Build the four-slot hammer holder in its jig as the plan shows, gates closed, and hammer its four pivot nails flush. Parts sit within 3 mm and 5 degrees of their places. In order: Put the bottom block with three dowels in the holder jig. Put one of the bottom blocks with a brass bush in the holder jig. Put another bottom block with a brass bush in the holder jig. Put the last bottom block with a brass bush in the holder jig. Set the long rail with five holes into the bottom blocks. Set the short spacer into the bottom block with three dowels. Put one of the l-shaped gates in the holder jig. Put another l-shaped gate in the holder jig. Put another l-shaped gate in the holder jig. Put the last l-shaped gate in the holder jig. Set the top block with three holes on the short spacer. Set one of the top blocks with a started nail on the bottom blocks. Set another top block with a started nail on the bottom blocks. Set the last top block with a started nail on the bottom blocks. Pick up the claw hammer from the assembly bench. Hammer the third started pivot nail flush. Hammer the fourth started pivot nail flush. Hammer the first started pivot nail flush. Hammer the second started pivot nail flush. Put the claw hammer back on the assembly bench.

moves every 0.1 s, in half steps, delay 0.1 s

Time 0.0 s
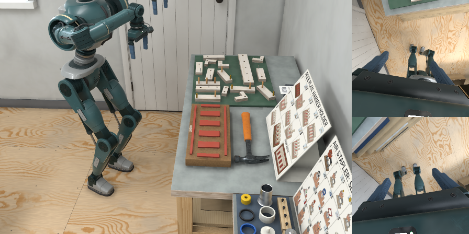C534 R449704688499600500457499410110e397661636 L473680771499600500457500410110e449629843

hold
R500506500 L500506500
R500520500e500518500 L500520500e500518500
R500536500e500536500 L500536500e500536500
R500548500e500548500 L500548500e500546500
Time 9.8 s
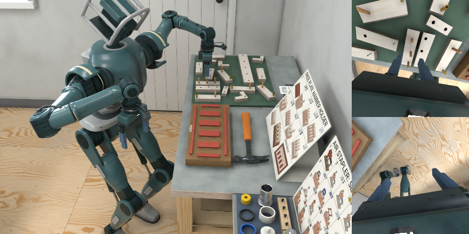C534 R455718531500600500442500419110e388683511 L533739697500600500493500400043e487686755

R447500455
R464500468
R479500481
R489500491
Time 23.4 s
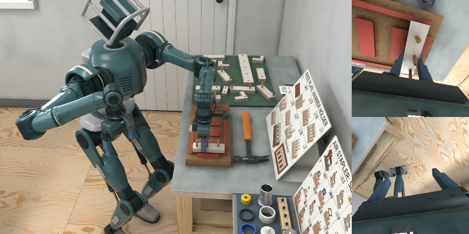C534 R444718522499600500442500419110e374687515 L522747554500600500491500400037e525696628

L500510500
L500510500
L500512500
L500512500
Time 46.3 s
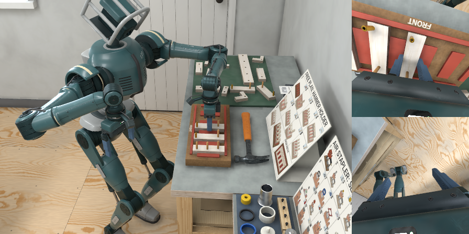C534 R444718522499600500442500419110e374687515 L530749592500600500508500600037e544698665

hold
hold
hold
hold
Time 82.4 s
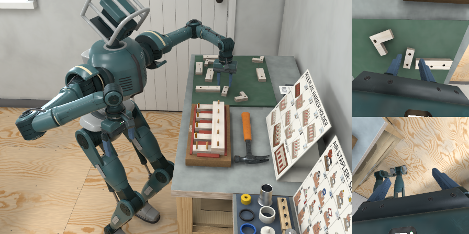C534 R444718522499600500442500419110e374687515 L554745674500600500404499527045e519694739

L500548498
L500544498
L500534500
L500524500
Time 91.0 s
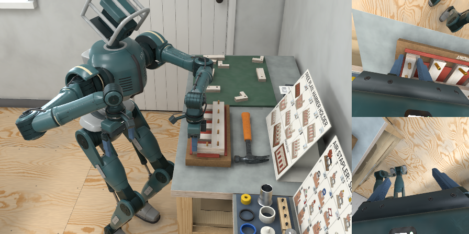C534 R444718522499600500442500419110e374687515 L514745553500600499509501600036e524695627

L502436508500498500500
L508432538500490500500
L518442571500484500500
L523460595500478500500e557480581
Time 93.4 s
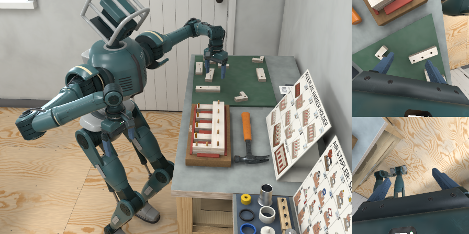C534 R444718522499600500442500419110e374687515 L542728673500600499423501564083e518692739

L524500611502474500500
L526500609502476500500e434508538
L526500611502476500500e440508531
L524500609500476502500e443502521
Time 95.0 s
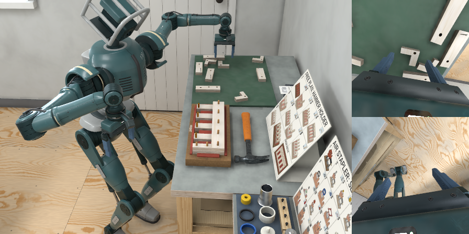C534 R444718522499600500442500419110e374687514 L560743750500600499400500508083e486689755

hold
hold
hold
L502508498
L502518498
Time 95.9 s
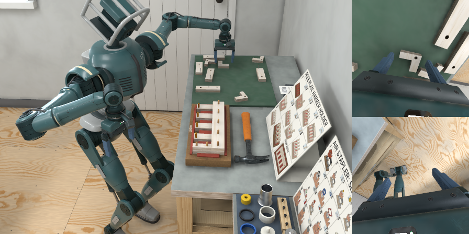C534 R444718522499600500442500419110e374687514 L561751750501600499400501507083e486689755

L500532500
L502520500
L500512500
hold
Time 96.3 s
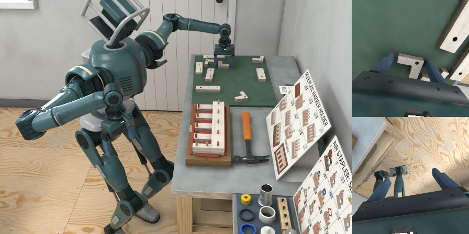C534 R444718522499600500442500419110e374687515 L561757750500600499400500507083e487691755

hold
L500500500500500500470
hold
L500500500
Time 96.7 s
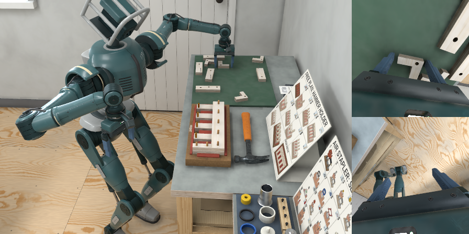C534 R444718522499600500442500419110e374687515 L561757750500600499400500507077e487691755

hold
hold
hold
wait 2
L500488500
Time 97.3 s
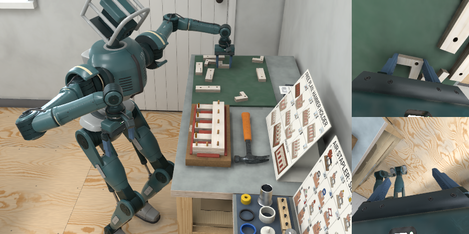C534 R444718522499600500442500419110e374687515 L561757750500600499400500507062e487691755

L500474500
L498452500
L500432498
L498412492500502500500
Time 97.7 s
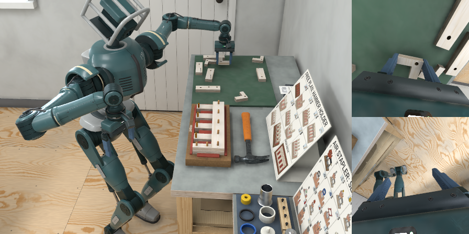C534 R444718522499600500442500419110e374687515 L561750750501600499400501507062e486690756

L495402480500504500500
L487412451500512500500
L479434419500520500500
L476458399500526500500e510504497
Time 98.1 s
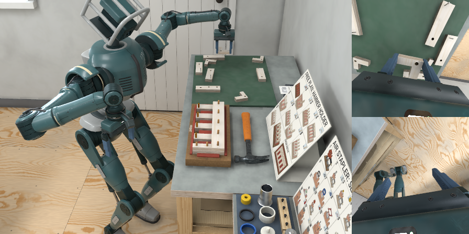C534 R444718522499600500442500419110e374687515 L559731743501600500401501513062e486688756

L474476393500528500500e510498497
L474490387500530502500e518490495
L474498387500528502500
L474502385498528500500
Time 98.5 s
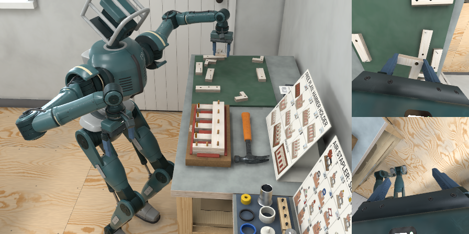C534 R444718522499600500442500419110e374687514 L552726717501600500407501536062e489687754

L474502385498530500500
L474502385500530500500
L474502385500528500500
L474500387498528500500
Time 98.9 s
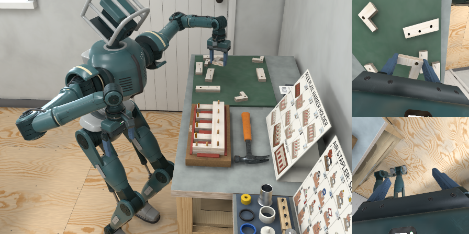C534 R444718522499600500442500419110e374687514 L546727693501600501416501554062e501689750

L474500387498528500500
L474500387500530500500
L476500387500528502500
Re500502500 L474500385500528502500e591516417
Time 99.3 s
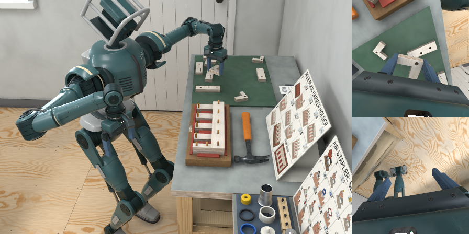C534 R444718522499600500442500419110e374687514 L541726672501600500428501569062e515692742

L474500387498528500500
L474500387498530498500
L474502387500530500500
L474500387500528500500e560490390
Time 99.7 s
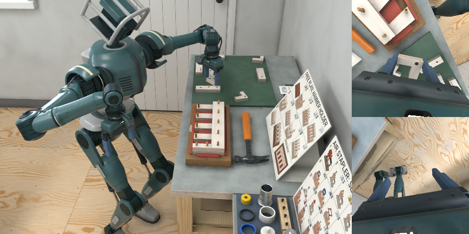C534 R444718522499600500442500419110e374687514 L535727648501600500444500583062e533696722

Re502502500 L472500387500528500500e544464395
L472498387498528500500e532458394
Re498494502 L474498389498528500500e526474390
L474500387500530500500e516470387
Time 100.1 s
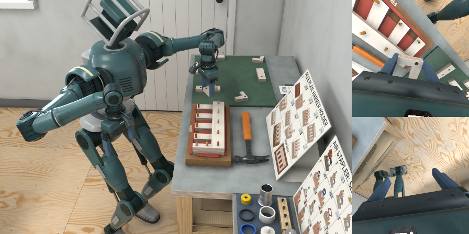C534 R444718522499600500442500419110e375688514 L529727622501600501465500594062e544690692

L472500387500530500500e506468386
L472500387498528500500e498482390
L474500387498528500500e490494388
L474502389498528500500e482496391
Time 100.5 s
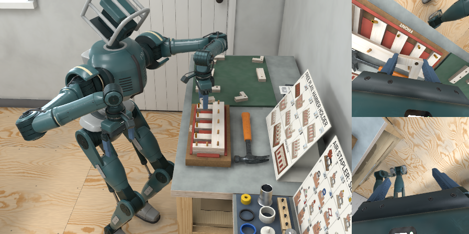C534 R444718522499600500442500419110e374687514 L523727601501600501483499598062e545686674

L474506389500528500500e474498395
L474512389500528500500e466500398
L476522395498528500500e463510406
L481536417498522500500e468518430
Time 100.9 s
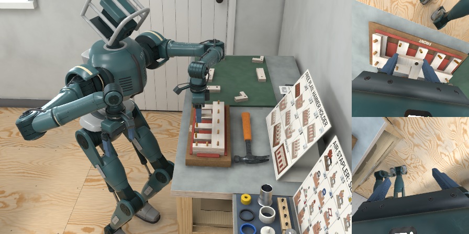C534 R444718522499600500442500419110e374687514 L517728578501600501503499600062e539685650

L489548445498514500500e477522453
L496544470498508500500e489520477
L501530490
L502516500
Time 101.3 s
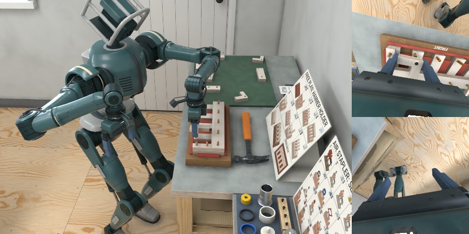C534 R444718522499600500442500419110e374687514 L515737567501600500513500599062e533689639

hold
hold
hold
L500502500500498502500
L498504500
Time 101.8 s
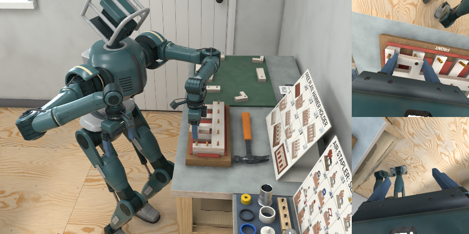C534 R444718522499600500442500419110e374687514 L515738567501600500513500599062e534690639

L498508500500498502500
L498510500
L500512500
L500512500
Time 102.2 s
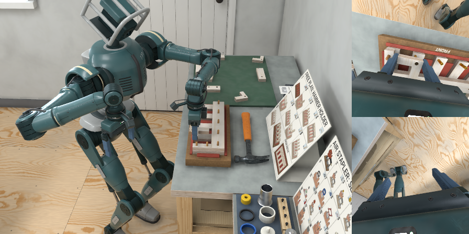C534 R444718522499600500442500419110e374687515 L515740567499600500512500599062e534691639

L500512500
L500512500
L500510500
L500510502
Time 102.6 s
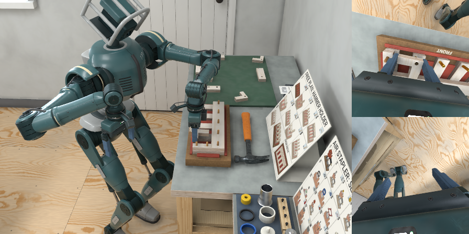C534 R444718522499600500442500419110e374687515 L515743567500600500512500599062e534693639

L500512500
L500512500
L500512500
L500512500
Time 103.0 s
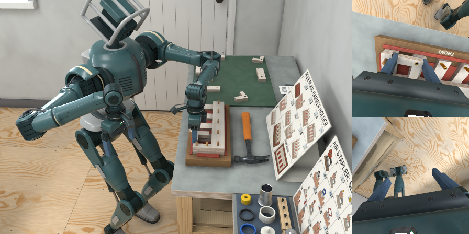C534 R444718522499600500442500419110e374687514 L515745567499600500512500599062e534694639

L500512500
L500510500
L500514500
L500518500
L500500500
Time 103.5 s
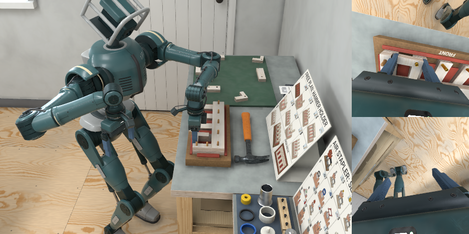C534 R444718522499600500442500419110e374687514 L515746568500600500512500599062e534695639

hold
hold
hold
hold
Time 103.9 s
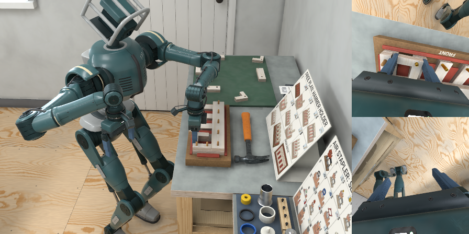C534 R444718522499600500442500419110e374687515 L515746567500600500512500599062e534695639

hold
L500500500500500500510
L500500500500500500506
hold
hold
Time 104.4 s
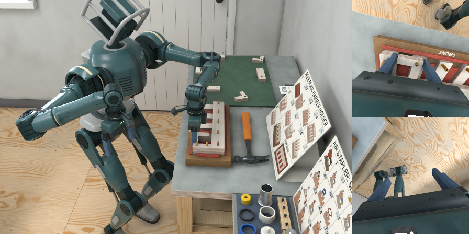C534 R444718522499600500442500419110e374687514 L515746568499600500512500599068e534695639

L500496500
L500486500
L500470500
L500448500
L507434514500498500500
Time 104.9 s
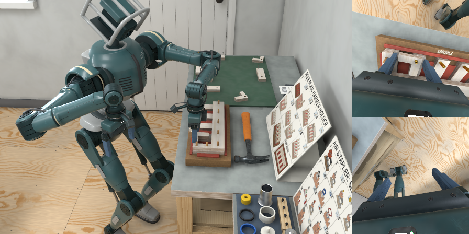C534 R444718522499600500442500419110e374687514 L515740568500600500512500599068e534692639

L524432541500494500500
L542446568500492500500
L553466585500492500500e535482580
L557482593502490500515e533488590
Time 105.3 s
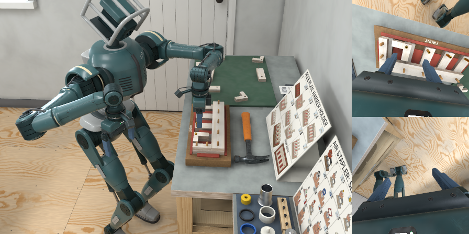C534 R444718522499600500442500419110e374687515 L521729577500600500508500600068e537688646

L559492595502490500500
L559498595500490500500
L559502595500490500500
L559500595502490500500
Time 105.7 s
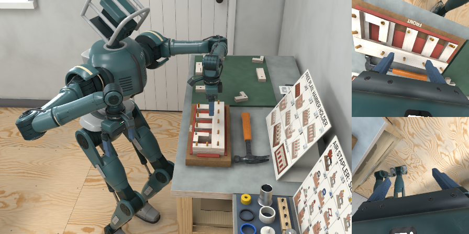C534 R444718522499600500442500419110e374687515 L533728597500600499500501600083e544687667

L559500595502490500500
L560500597502490500500e495504594
L560500597502490500500e489500593
L557500595500490500500e485504585
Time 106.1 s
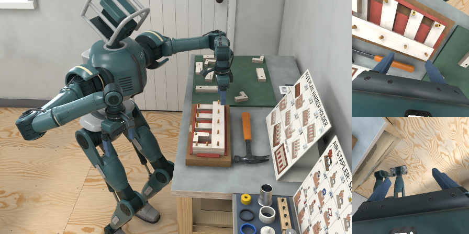C534 R444718522499600500442500419110e374687515 L546728617500600500493500600083e545689688

L557500595500490500500e481506581
L557500595502490500500e476504577
L559500595502490500500e474506572
L559502595500490500500e472504566
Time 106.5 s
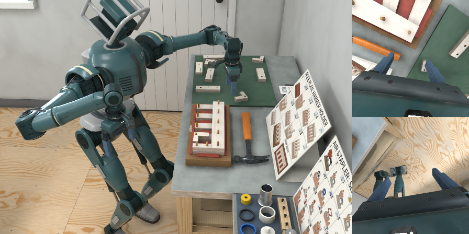C534 R444718522499600500442500419110e374687515 L558728637500600500486500599083e541690706

L557508595500490500500
L555516593500490500500
L553530589502490500500
L546544574502492500500
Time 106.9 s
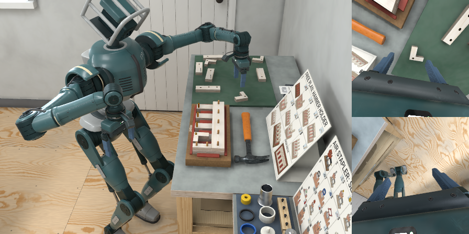C534 R444718522499600500442500419110e374687514 L571730657500600499479500598083e535692719

L533556550
L518554529500498500500
L507540512500498498500
L502524504
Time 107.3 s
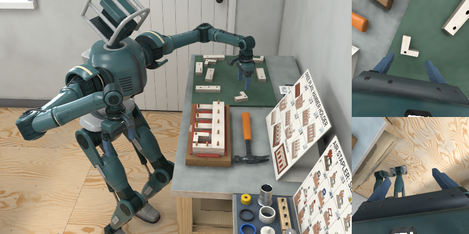C534 R444718522499600500442500419110e374687514 L577741667499600500475500597083e531694725

L500510500
hold
hold
L502508498
L506518498
